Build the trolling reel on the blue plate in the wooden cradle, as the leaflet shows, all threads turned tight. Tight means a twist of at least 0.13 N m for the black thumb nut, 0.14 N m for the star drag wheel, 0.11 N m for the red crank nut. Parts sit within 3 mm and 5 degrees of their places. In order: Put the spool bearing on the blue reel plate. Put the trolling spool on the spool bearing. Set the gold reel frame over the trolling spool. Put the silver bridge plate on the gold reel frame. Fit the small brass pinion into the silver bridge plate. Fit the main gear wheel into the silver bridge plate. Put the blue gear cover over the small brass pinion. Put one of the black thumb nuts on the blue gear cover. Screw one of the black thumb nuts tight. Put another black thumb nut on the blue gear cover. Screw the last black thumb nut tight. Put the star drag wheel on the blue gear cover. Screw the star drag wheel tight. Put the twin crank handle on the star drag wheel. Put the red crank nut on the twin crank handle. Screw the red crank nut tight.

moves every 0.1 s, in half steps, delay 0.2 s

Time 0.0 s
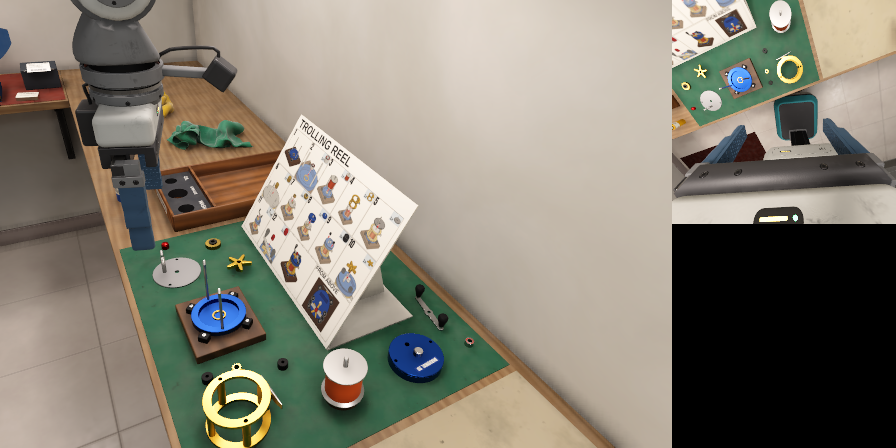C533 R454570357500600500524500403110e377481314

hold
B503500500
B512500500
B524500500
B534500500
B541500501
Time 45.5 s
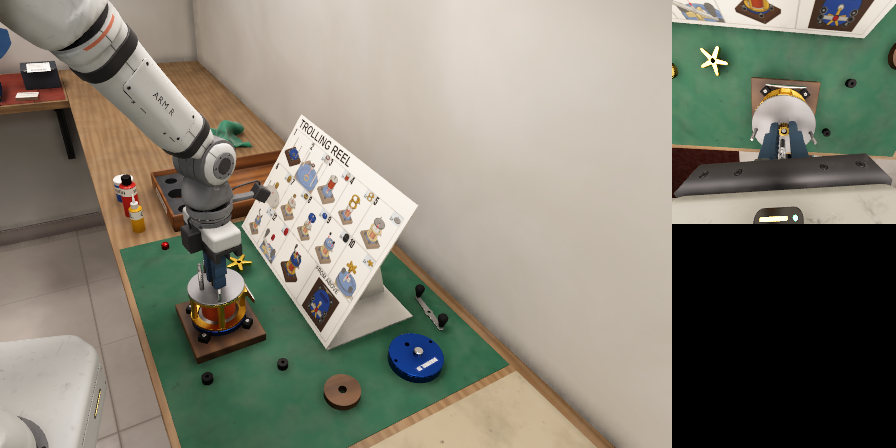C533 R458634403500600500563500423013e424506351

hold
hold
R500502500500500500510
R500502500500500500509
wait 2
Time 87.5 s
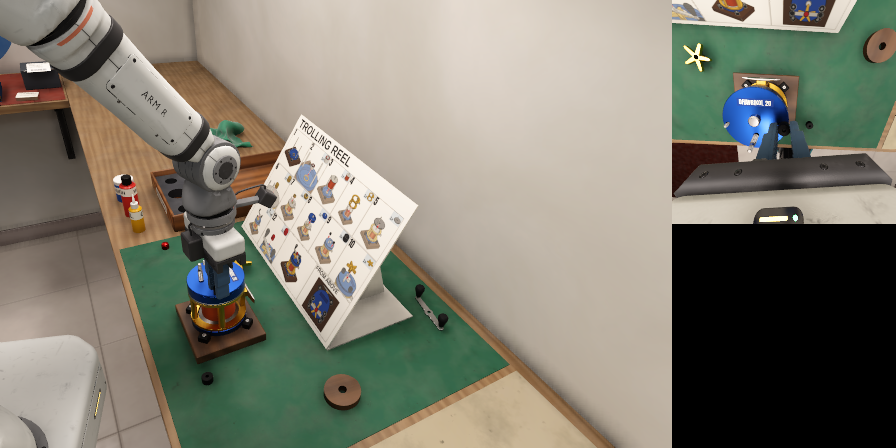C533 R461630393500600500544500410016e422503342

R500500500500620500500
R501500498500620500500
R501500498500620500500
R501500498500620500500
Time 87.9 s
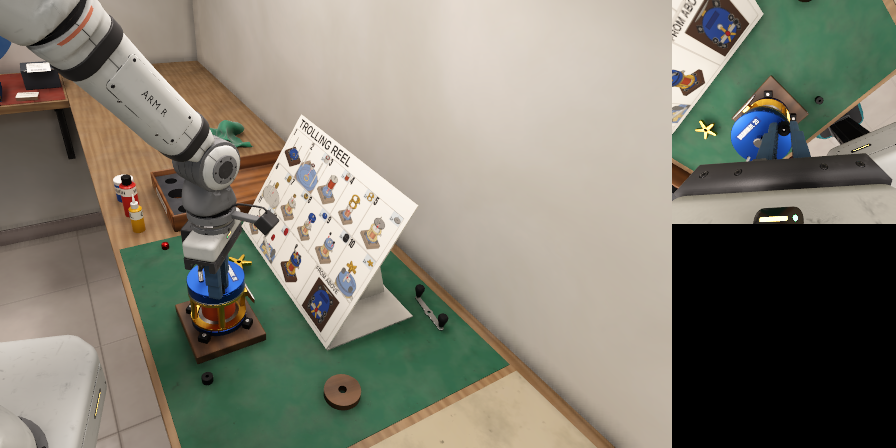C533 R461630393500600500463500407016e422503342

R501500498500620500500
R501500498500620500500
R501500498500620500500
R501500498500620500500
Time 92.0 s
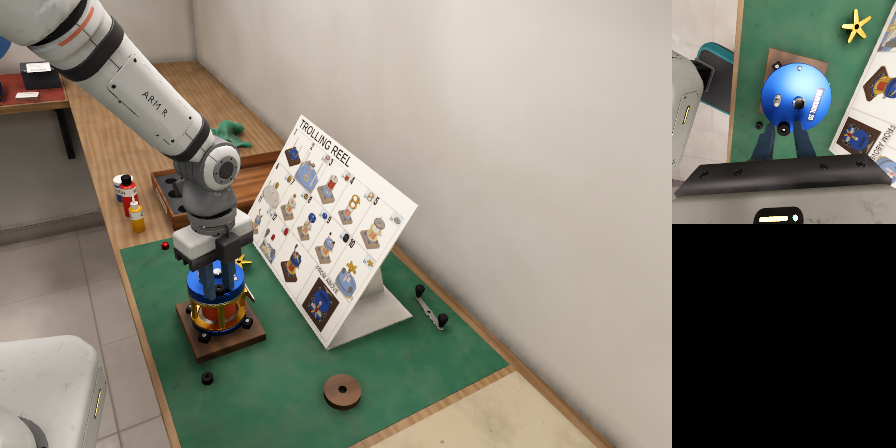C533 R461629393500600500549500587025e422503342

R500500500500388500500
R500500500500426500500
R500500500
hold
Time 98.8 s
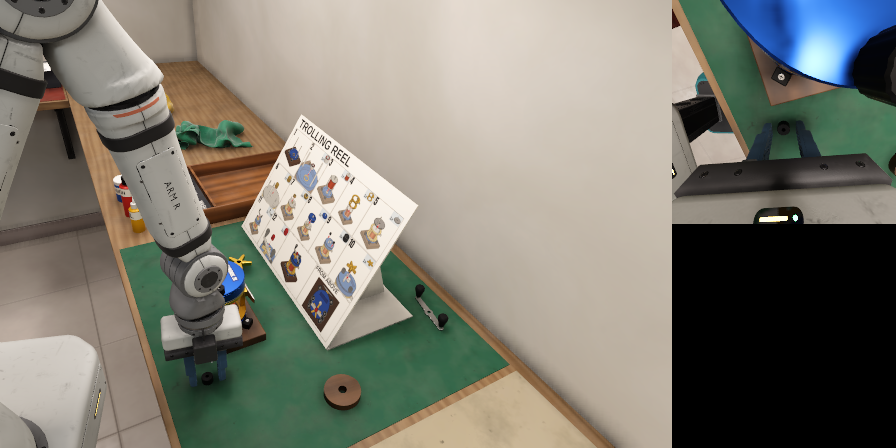C533 R459659372500600500594500534025e439511353

R500500500500500500474
hold
hold
hold
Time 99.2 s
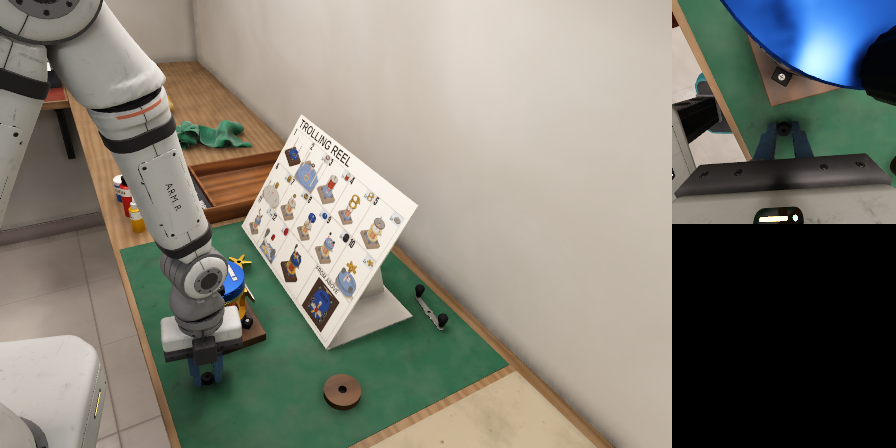C533 R459659372500600500594500534018e439511353

hold
hold
R500478500500496500500
R500452500500488500500
R498420504501470498500
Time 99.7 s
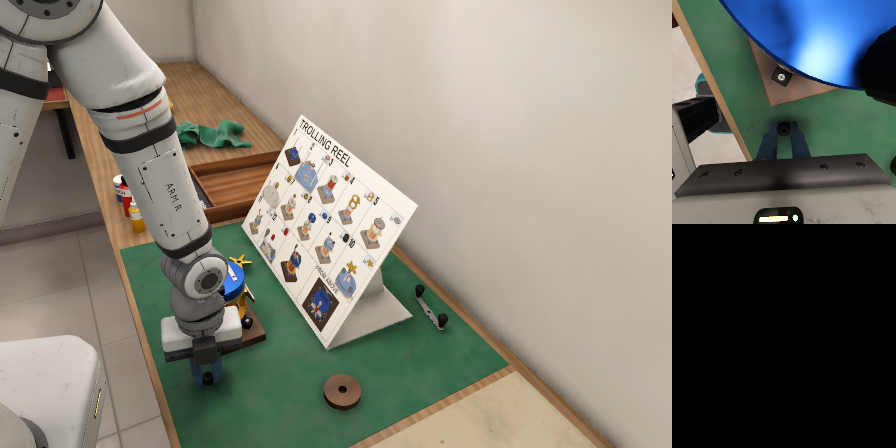C533 R459659372499600500594501534017e439511353

R498400508500450500500
R498396517500434500500
R497406521500424500500
R497422526500416500500
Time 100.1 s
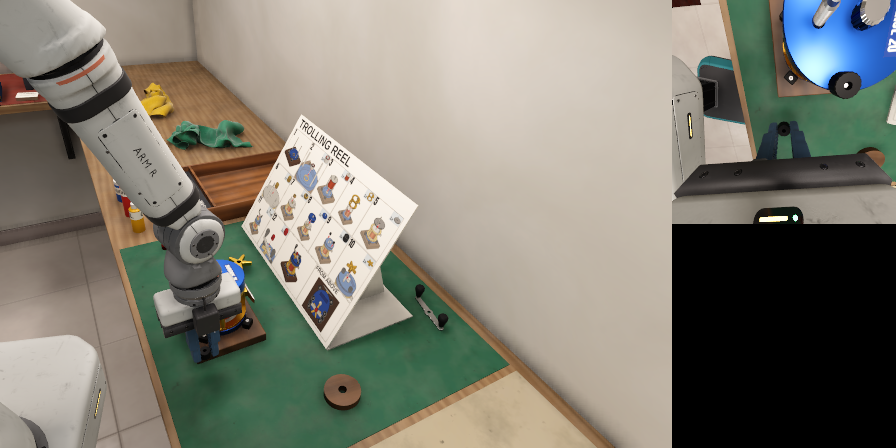C533 R459642373500600500583500556017e427504342

R496434528499414502500
R495442534499414502500
R495448538500414500500
R493454546500414500500
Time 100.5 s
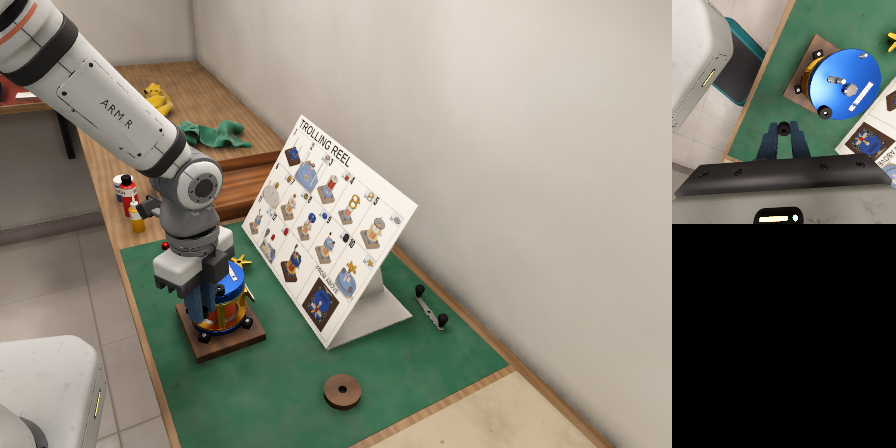C533 R458626379500600500538500592017e416500332

R490462552500414500500
R489470562500416500500
R485476569502418501500
R481490581502422501500
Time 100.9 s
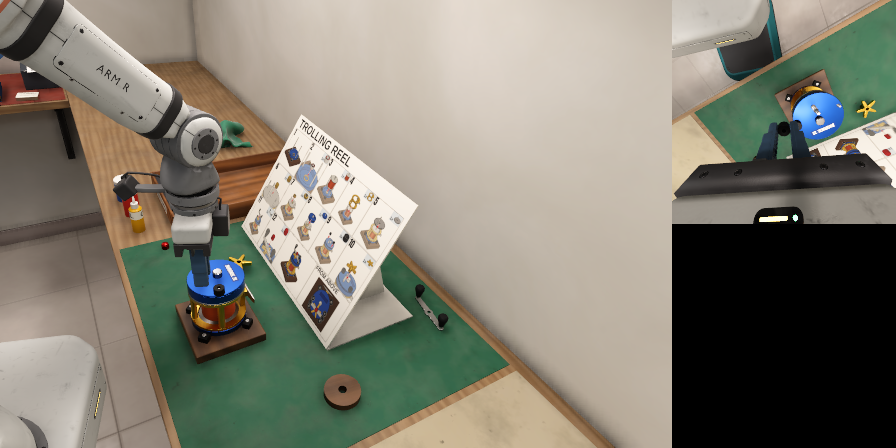C533 R457617390500600499472501596017e413500331

R476508585502430501500
R478530577500446500500
R482544558500462500500
R488544534502480501500
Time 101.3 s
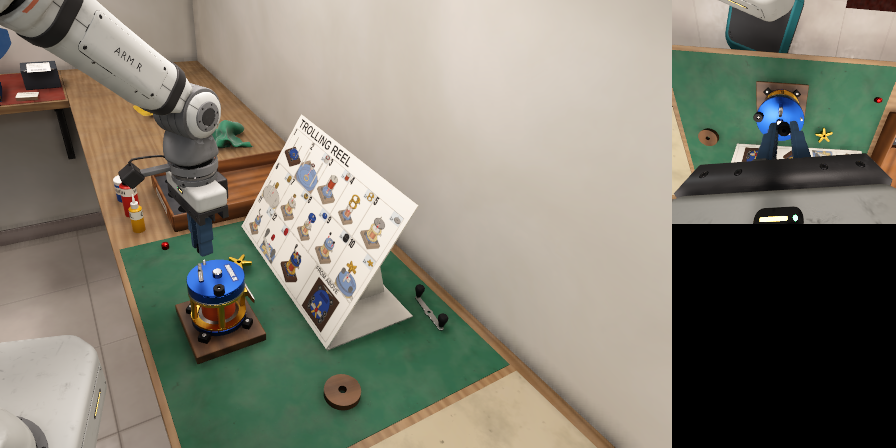C533 R453617404500600500433500574017e415501338

R494534515502492501500
R499518502
hold
R500500500500500500500
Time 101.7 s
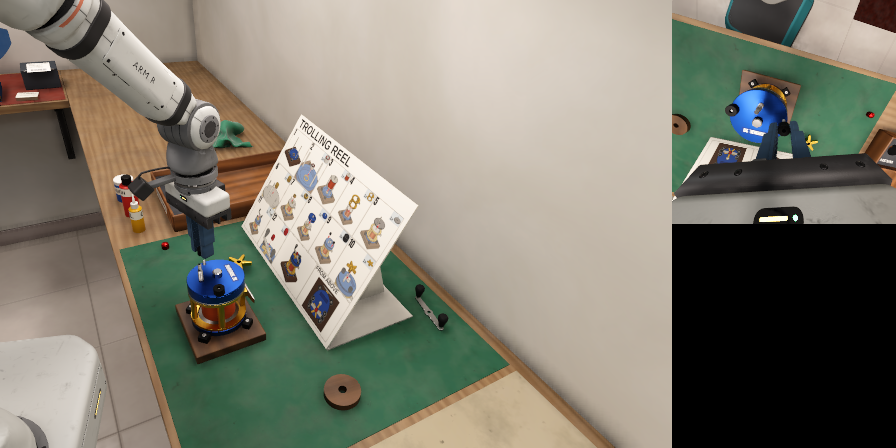C533 R451625411500600500424500565017e419504348

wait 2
R500506500
R501512498
R501514498
R500510500
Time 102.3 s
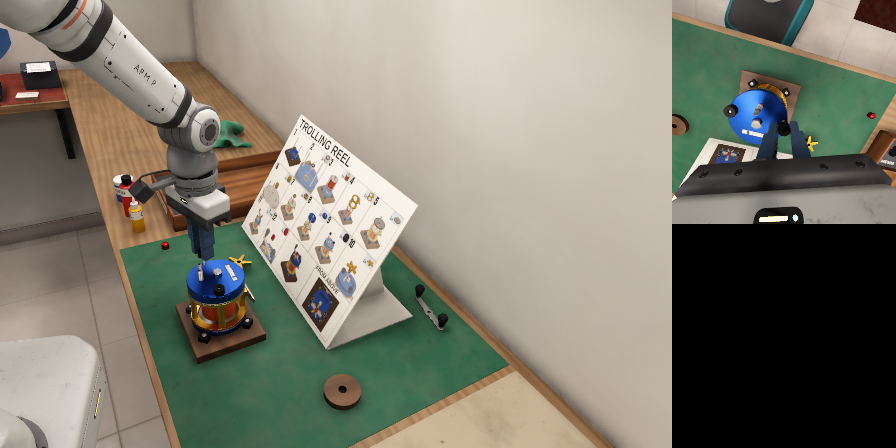C533 R451625411500600500424500565017e419505349

R500510500
R500512500
R500512500
R500508500
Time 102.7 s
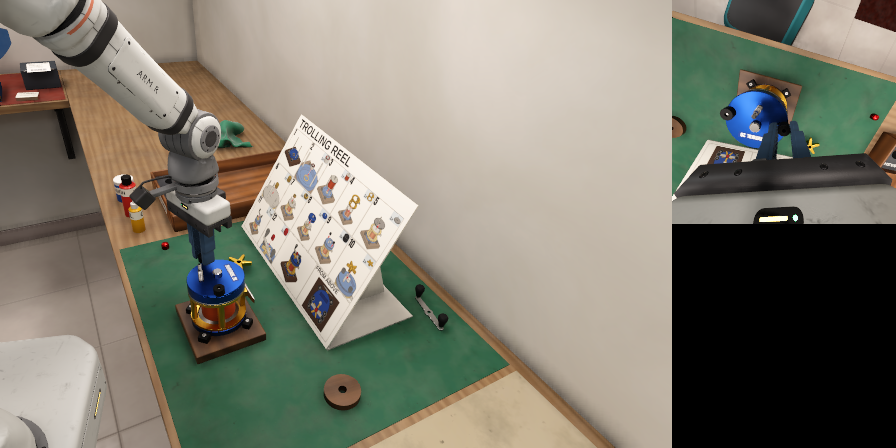C533 R451628411500600500424500565017e420505351

hold
R500502500
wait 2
R500502500500544500500
R500502500500586500500
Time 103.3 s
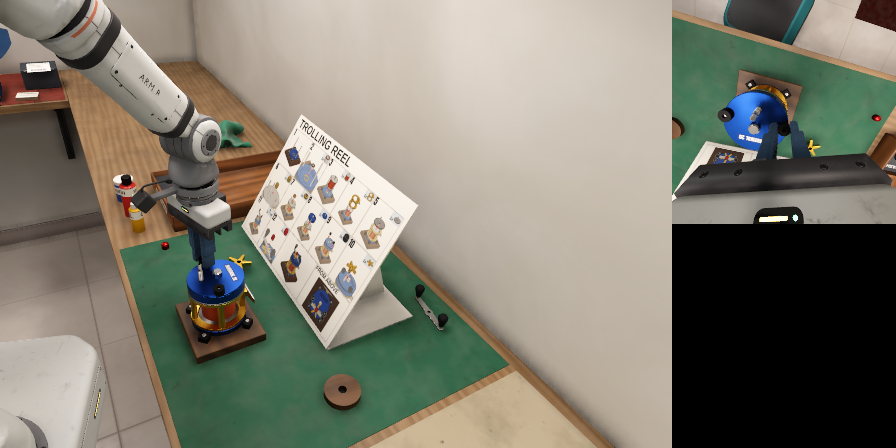C533 R451629411500600500424500565017e421506351

R500502500500610500500
R500502500500614500500
R500502500500614500500
R500502500500614500500
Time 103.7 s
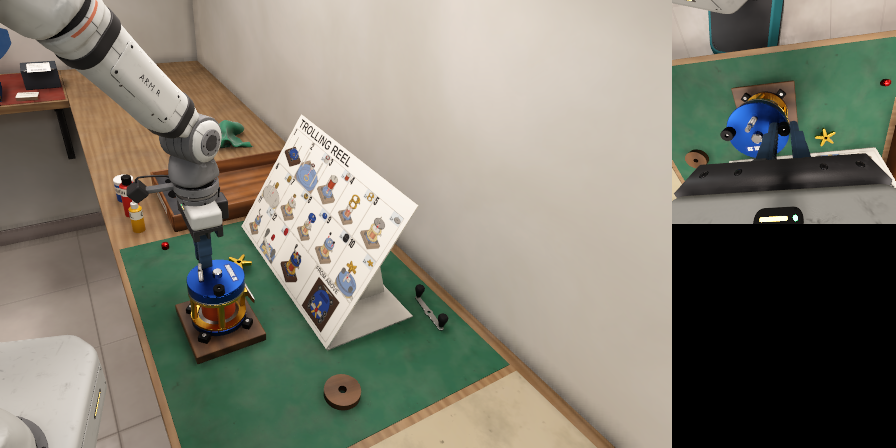C533 R451629411500600500470500595016e421506351

R500502500500614500500
R500502500500614500500
R500502500500614500500
R500502500500614500500
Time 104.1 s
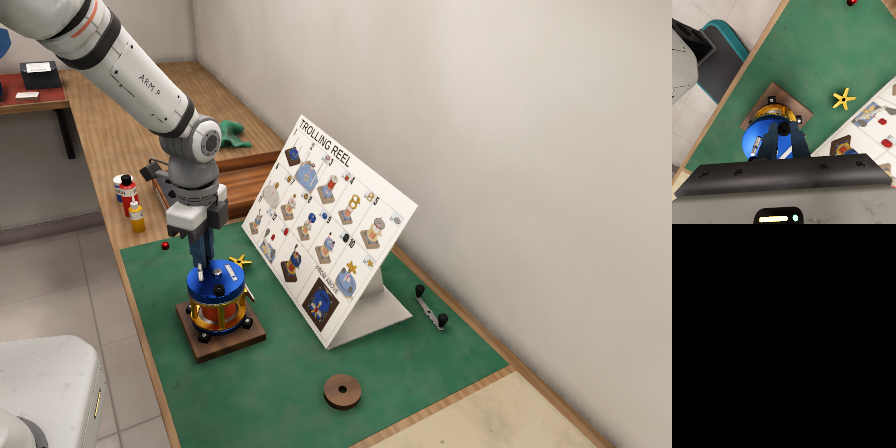C533 R451629411500600500546500589016e421506351

R500502500500614500500
R500502500500614500500
R500502500500614500500
R500502500500614500500
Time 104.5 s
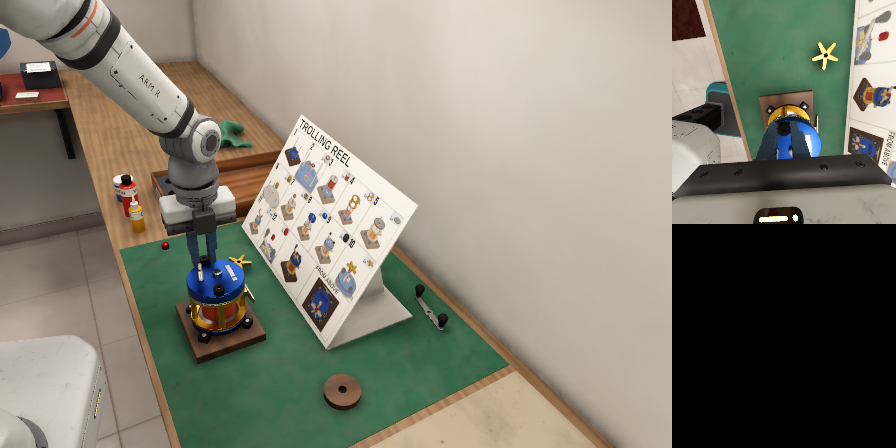C533 R451629411500600500592500539016e421506351

R500502500500614500500
R500502500500614500500
R500502500500614500500
R500502500500614500500
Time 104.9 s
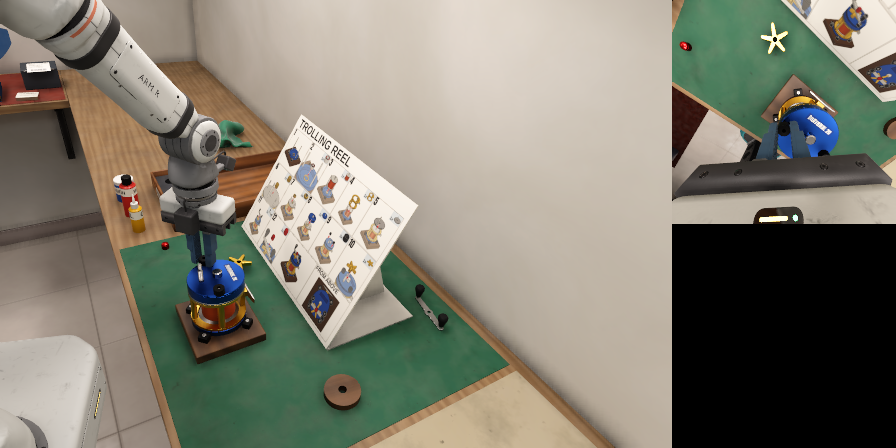C533 R451629411500600500589500454017e420506351

R500502500500614500500
R500502500500614500500
R500502500500614500500
R500502500500614500500
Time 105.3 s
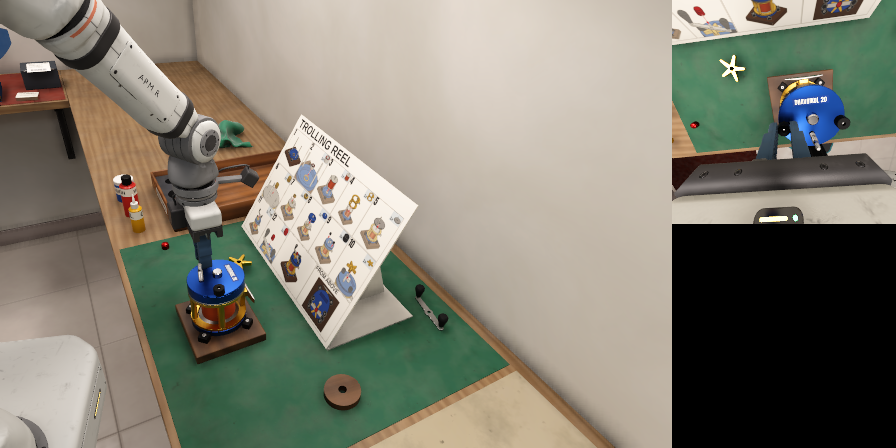C533 R451629411500600500530500405016e420506351

R500502500500614500500
R500502500500614500500
R500502500500614500500
R500502500500614500500
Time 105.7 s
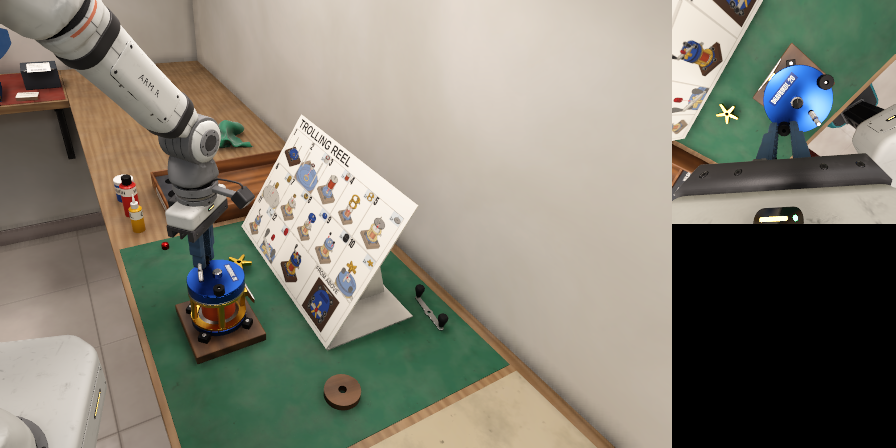C533 R451629411500600500454500411016e420506351

R500502500500614500500
R500502500500614500500
R500502500500614500500
R500500500500608500500
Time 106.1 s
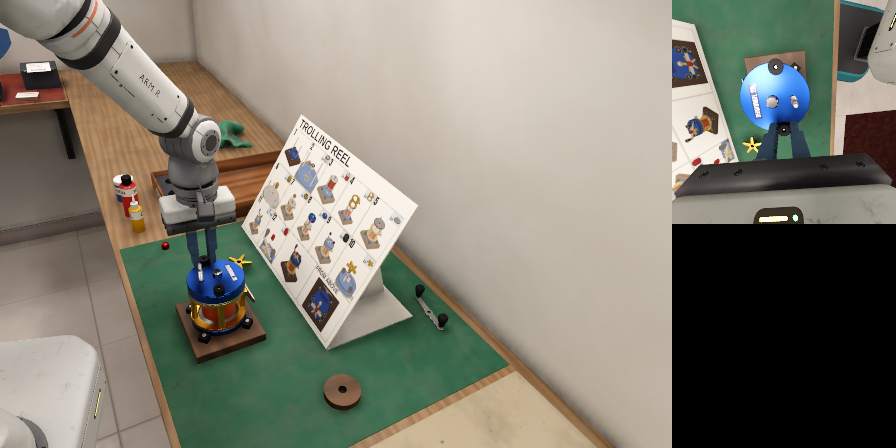C533 R451629411500600500408500461016e421506351

R500500500500570500500
R500500500500530500500
hold
hold
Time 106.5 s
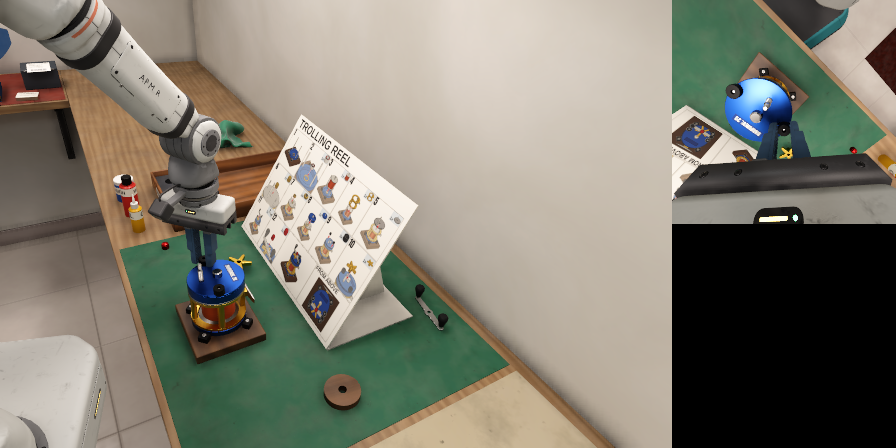C533 R451629411500600500404500528016e421506351

R500500500500500500510
R500500500500500500509
hold
hold
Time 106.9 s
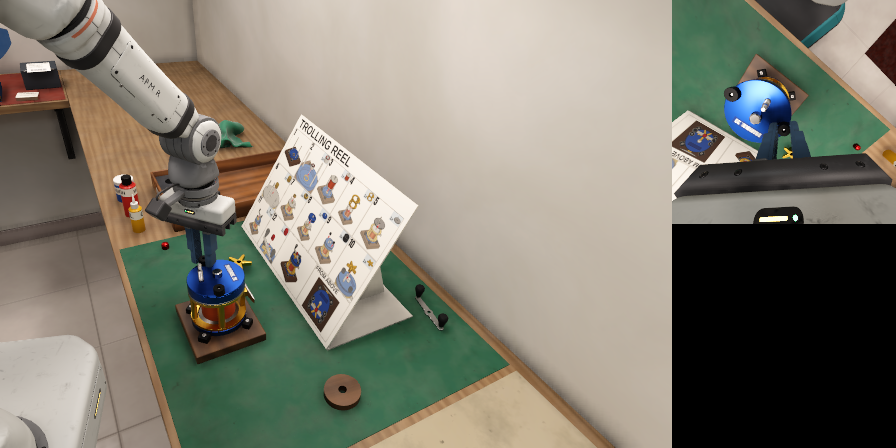C533 R451629411500600500405500530019e421506351

R500500500500492500500
R500500500500454500500
R500500500500410500500
R500500500500386500500
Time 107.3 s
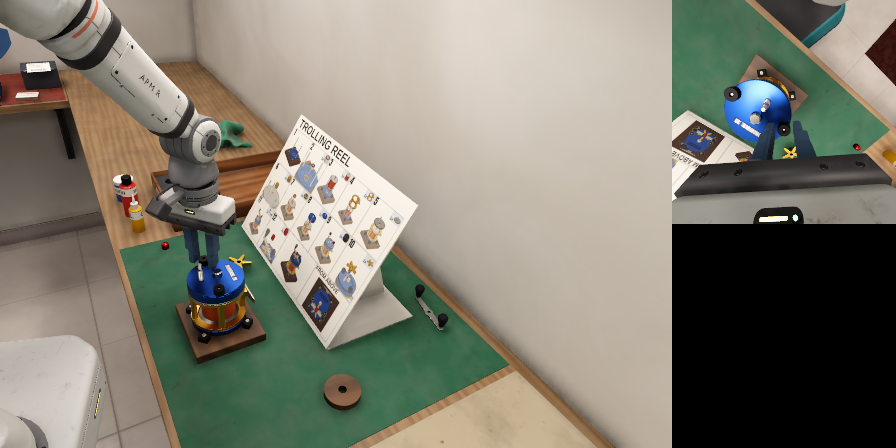C533 R451629411500600500403500526025e421506352

R500500500500380500500
R500500500500380500500
R498500499500380500500
R498500499500380500500
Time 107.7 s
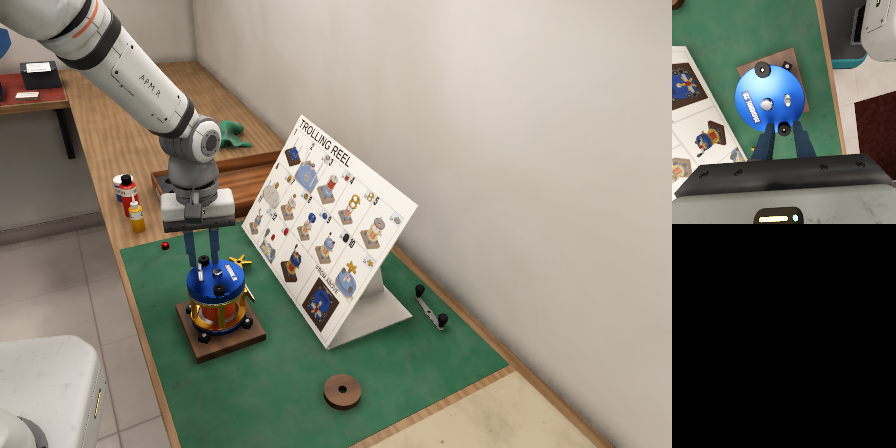C533 R451629411500600500408500460025e421506352

R500500500500380500500
R500500500500380500500
R501500498500380500500
R501500498499380502500
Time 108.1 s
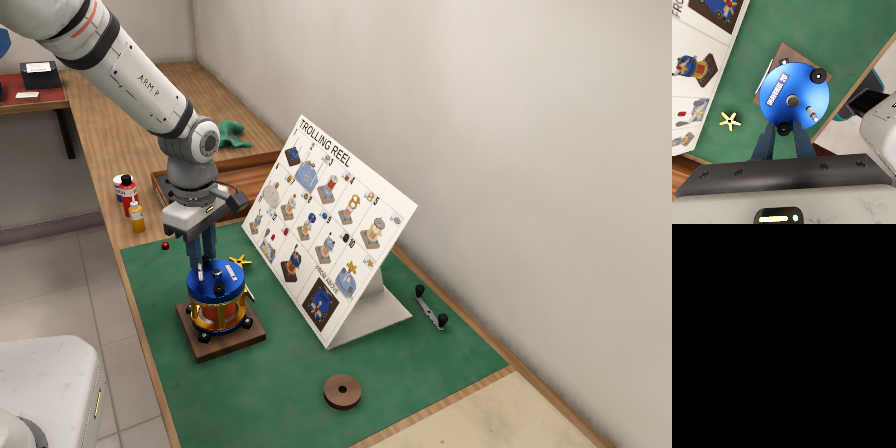C533 R451629411500600500468500405025e420506351

R500498500499380502500
R499500502500380500500
R500500500501380498500
R500500500500380500500
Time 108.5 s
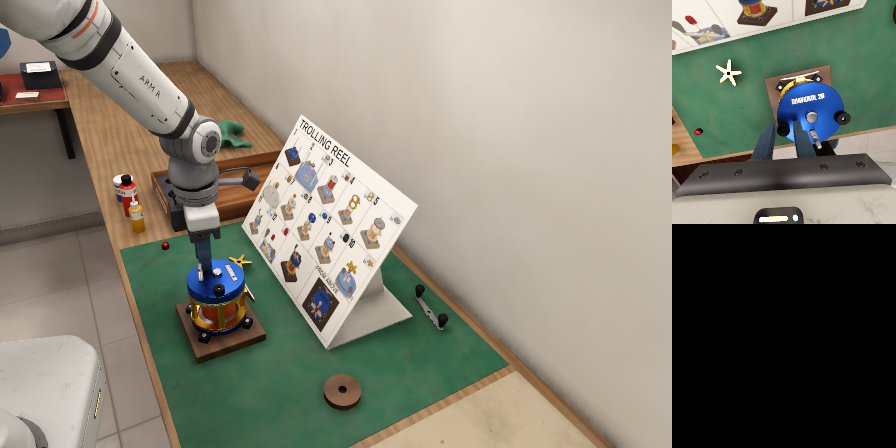C533 R451629411500600500549500413025e421506351

R500498500500382500500
R500500500500382500500
R501500498500380500500
R500500500500380500500
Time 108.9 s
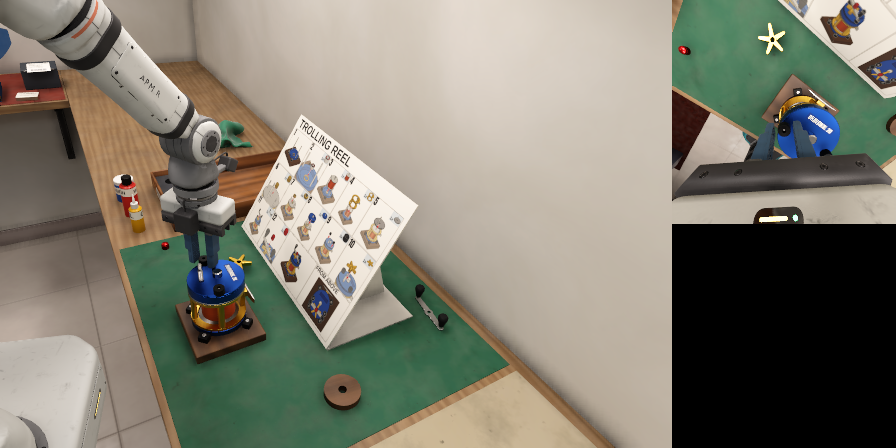C533 R451629411500600500598500478025e421506351

R500500500500380500500
R500500500500380500500
R500500500500380500500
R500500500500380500500
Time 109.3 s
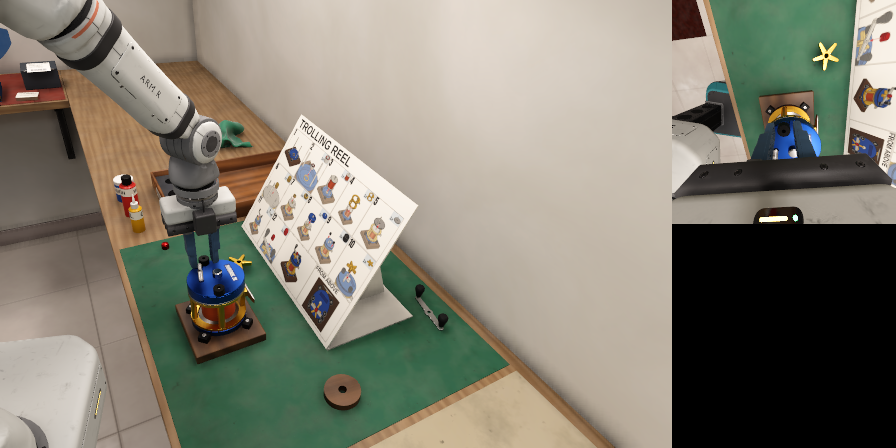C533 R451629411500600500582500557025e421506351

R500498500501388498500
R500498500501426498500
R500500500500470500500
hold
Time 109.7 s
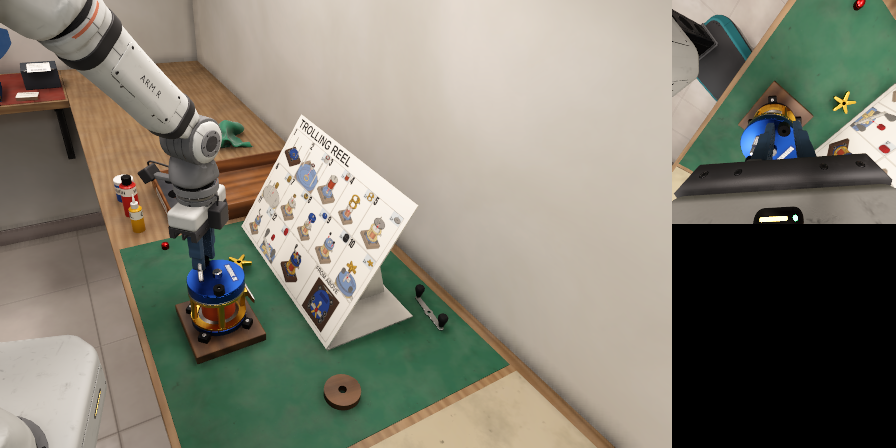C533 R451629411500600500514500599025e421506351

R500500500500500500474
hold
hold
hold
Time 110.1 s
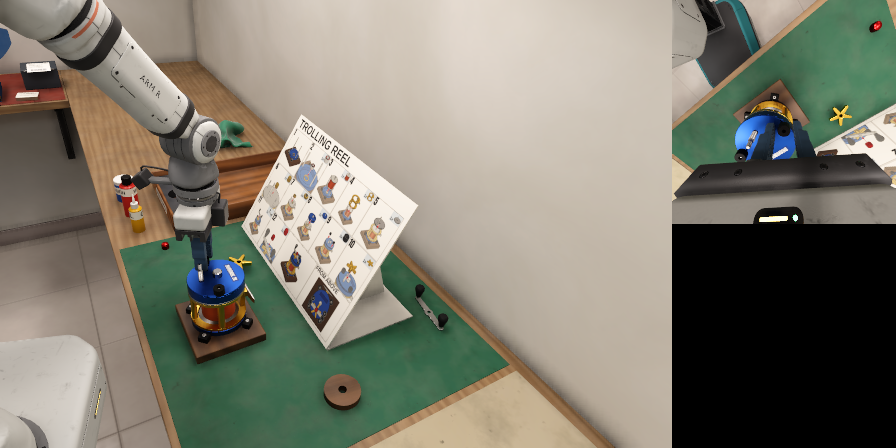C533 R451630411500600500500500600025e421506352

hold
hold
R500500500500508500500
R500500500500546500500
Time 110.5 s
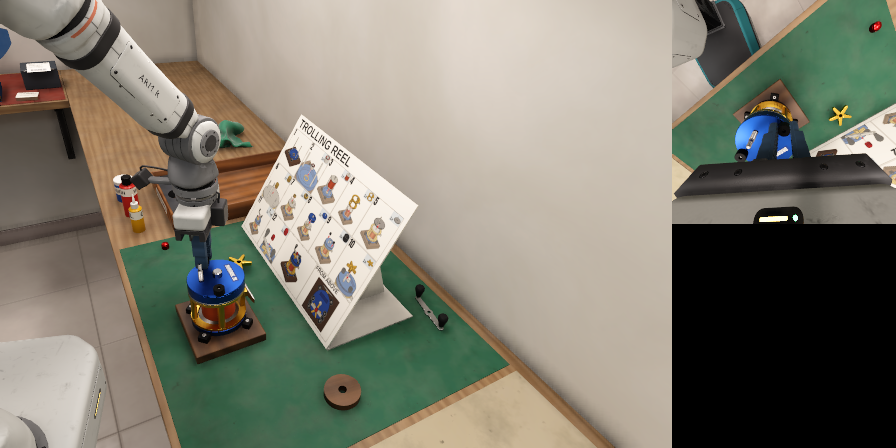C533 R451629411500600500500500600016e420506351

R500500500500590500500
R500500500500614500500
R500500500500620500500
R500500500500620500500
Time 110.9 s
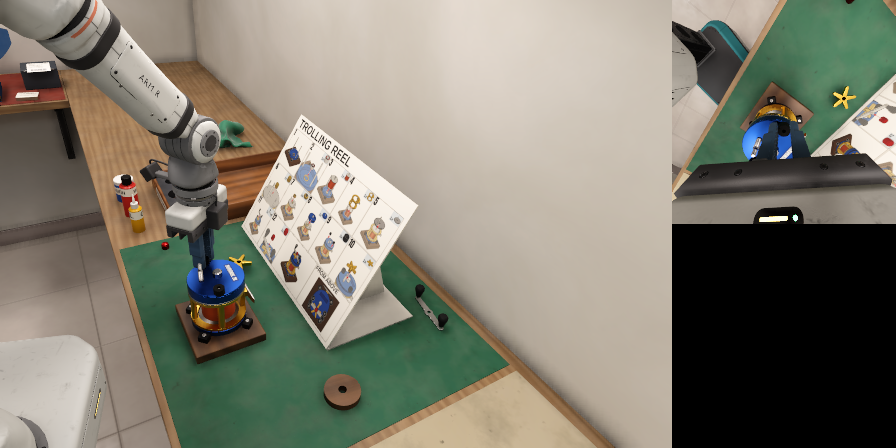C533 R451629411500600500540500592016e420506351

R500500500500620500500
R500500500500620500500
R500500500500620500500
R500500500500620500500
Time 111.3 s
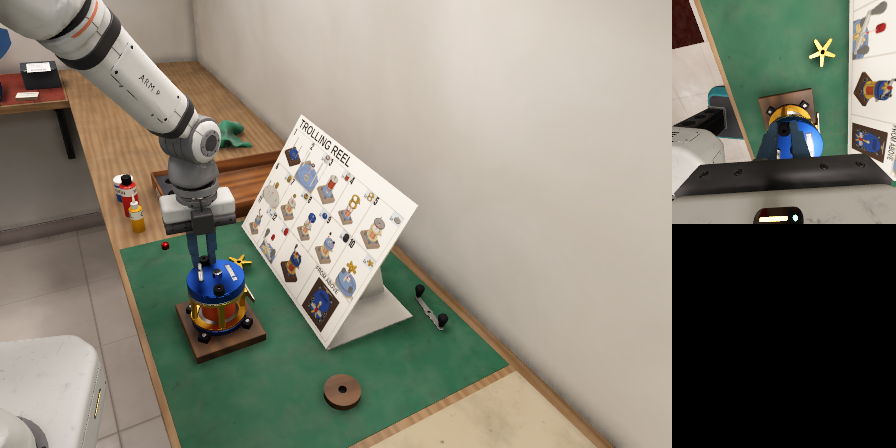C533 R451629411500600500595500532016e421506351

R500500500500620500500
R500500500500620500500
R500500500500620500500
R500500500500620500500
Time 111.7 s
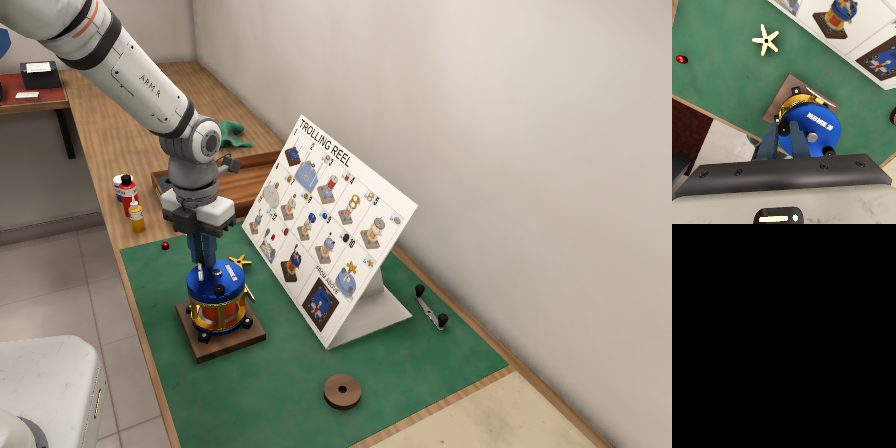C533 R451629411500600500587500451016e421506352

R500500500500620500500
R500500500500620500500
R500500500500620500500
R500500500500620500500
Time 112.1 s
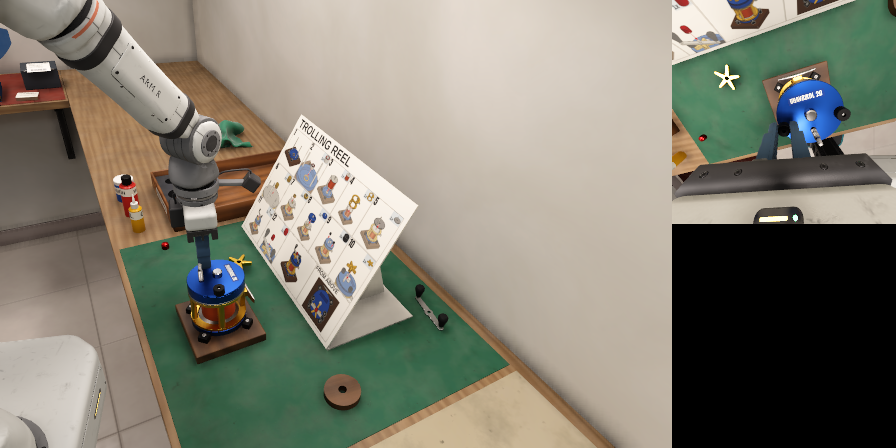C533 R451629411500600500522500403016e421506352

R500500500500620500500
R500500500500620500500
R500500500500620500500
R500500500500620500500
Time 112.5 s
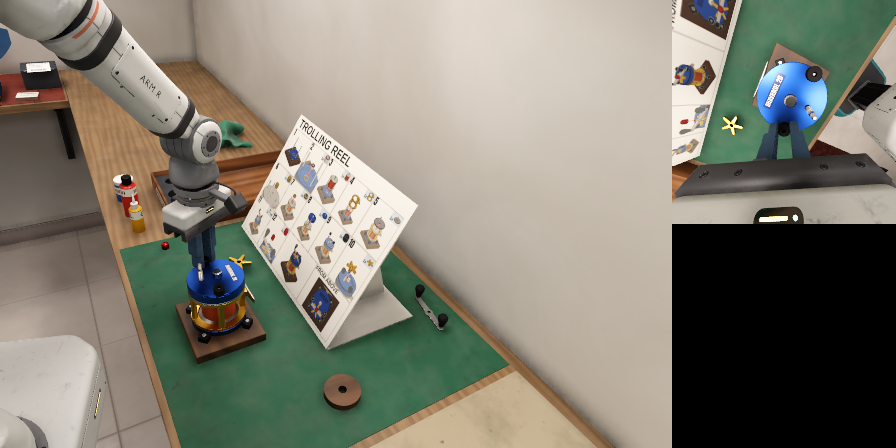C533 R451630411500600500443500418016e421506352

R500498500500620500500
R500498500500620500500
R500498500500612500500
R500498500500572500500
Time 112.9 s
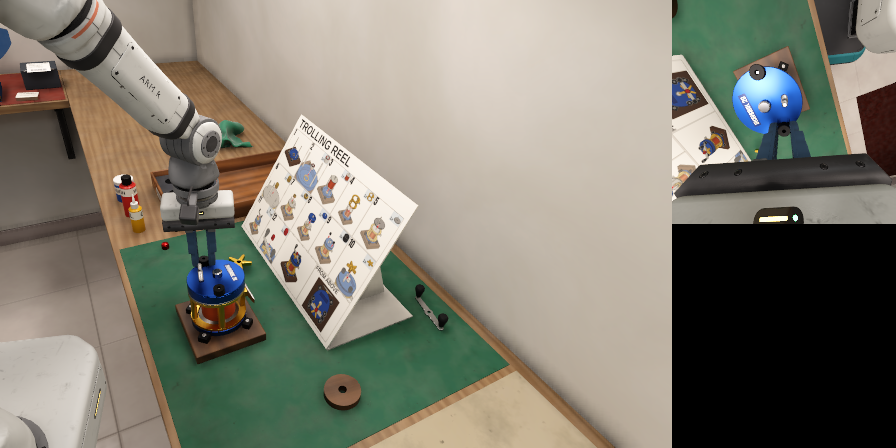C533 R451630411500600500401500488016e421506351

R500498500500530500500
hold
hold
hold
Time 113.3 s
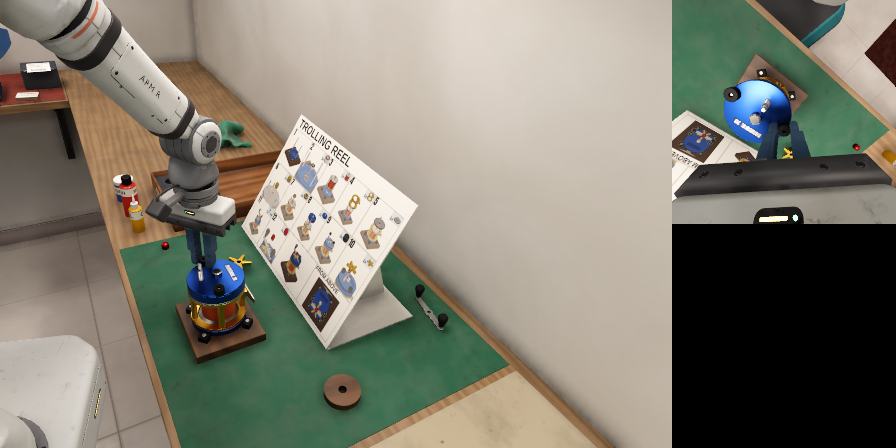C533 R451630411500600500405500530016e421506351

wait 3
R500496500
hold
hold
R500496500500500500510
R500496500500500500509
hold
hold
R500502500500476500500
R500502500500432500500
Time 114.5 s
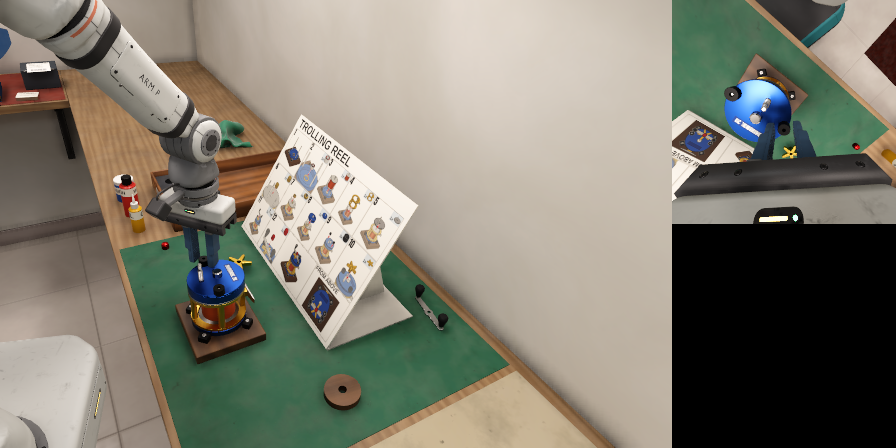C533 R451629411500600500405500530025e420506351

R498500499500396500500
R498500499500382500500
R500500500500380500500
R500500500500380500500
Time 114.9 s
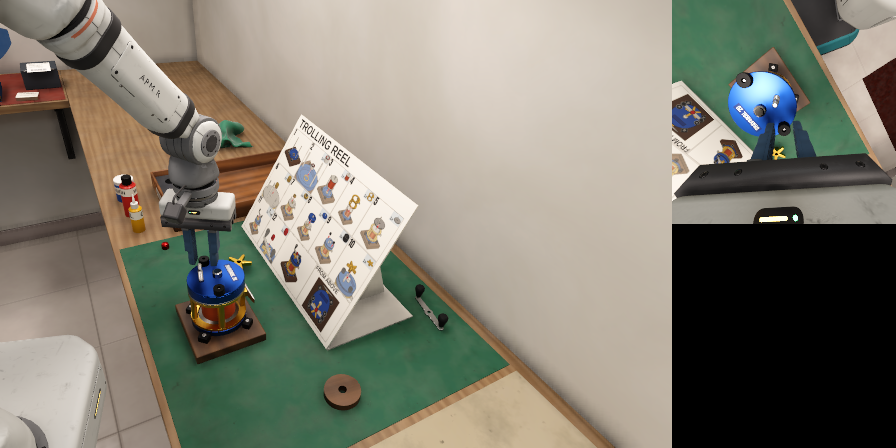C533 R451629411500600500402500480025e420506351

R500500500500380500500
R500498500500380500500
R500500500500380500500
R500500500500380500500
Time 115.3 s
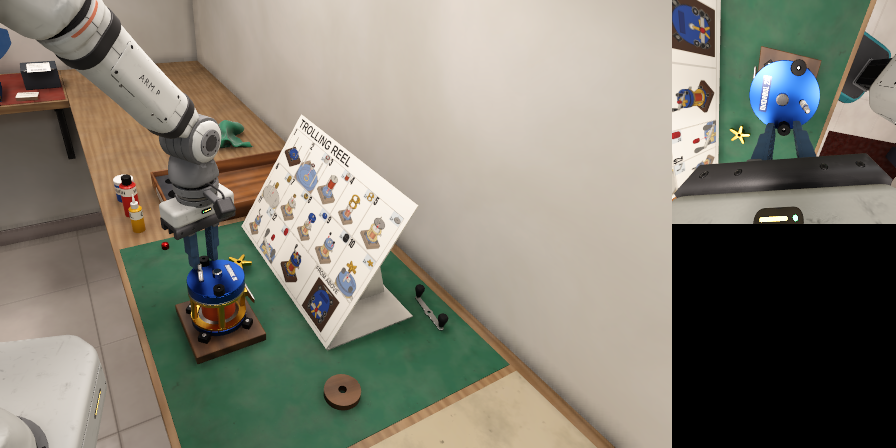C533 R451629411500600500440500420025e420506351

R500500500500380500500
R500498500500380500500
R500500500500380500500
R500500500500380500500
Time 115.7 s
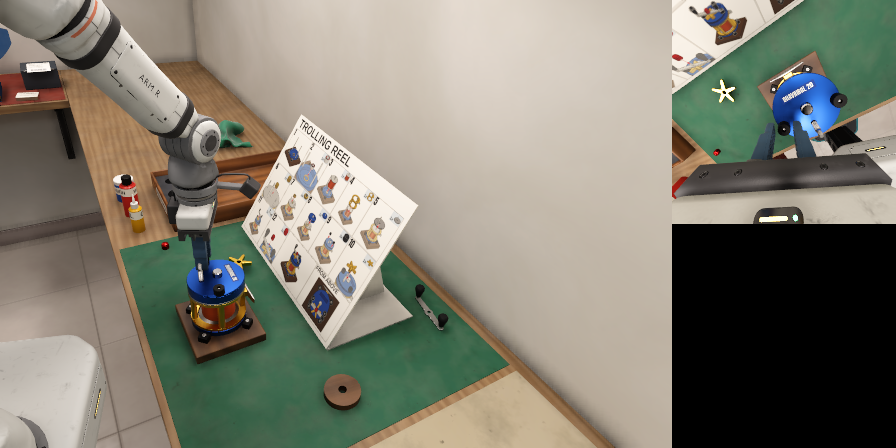C533 R451629411500600500530500405025e420506351

R500500500500380500500
R500500500500380500500
R501500498500380500500
R501500498500380500500
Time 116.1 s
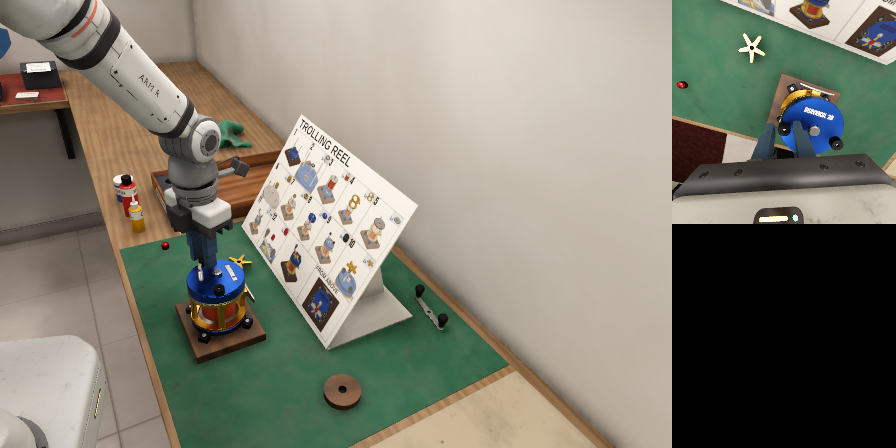C533 R451629411500600500591500458025e420506351

R500498500500380500500
R500498500500380500500
R500500500500380500500
R500500500500380500500
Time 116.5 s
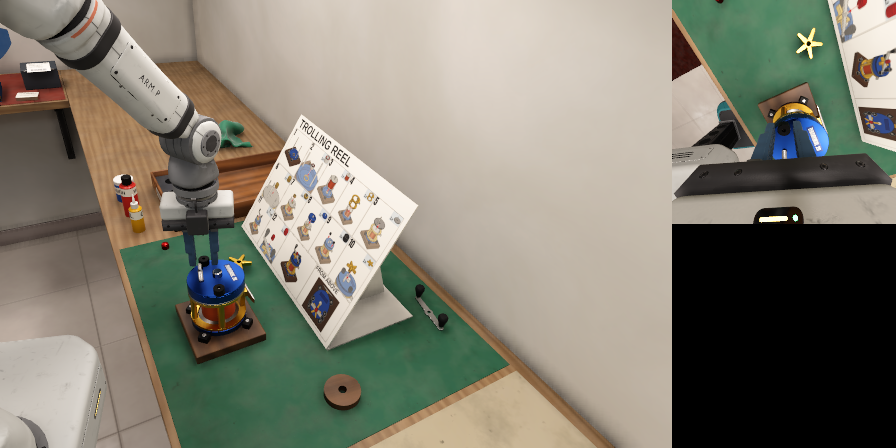C533 R451629411500600500596500530025e421506351

R500500500500380500500
R500500500500380500500
R500500500500406500500
R500500500500450500500
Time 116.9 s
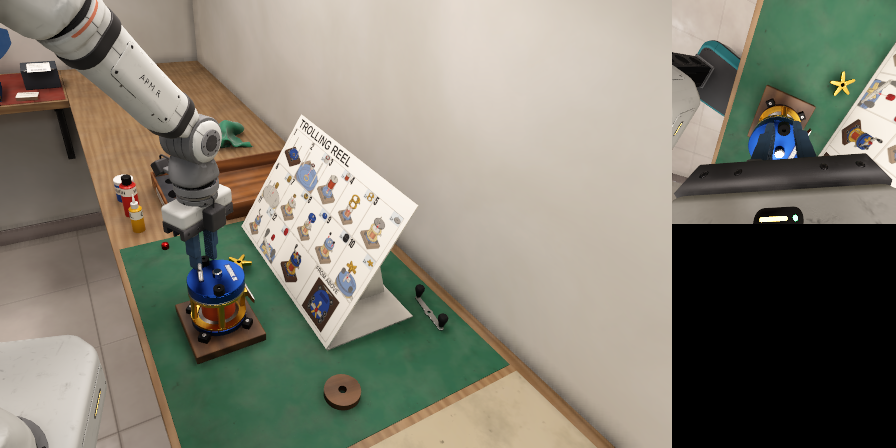C533 R451629411500600500542500591025e421506351

hold
hold
R500500500500500500475
hold
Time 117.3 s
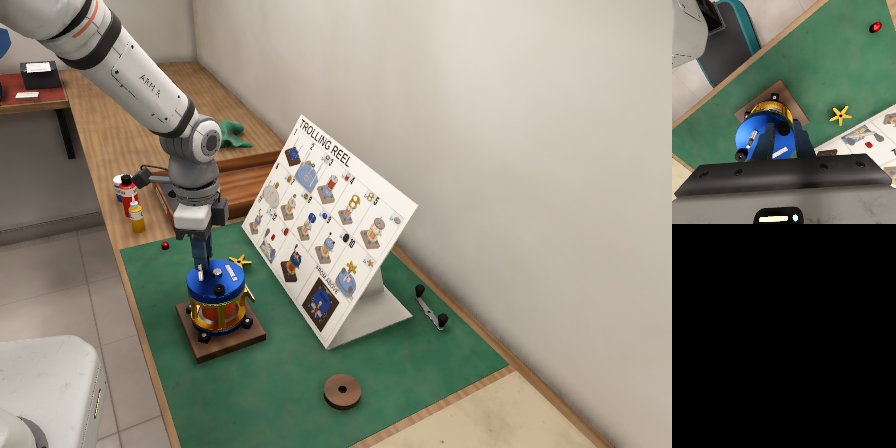C533 R451629411500600500500500600025e421506351

hold
hold
hold
hold
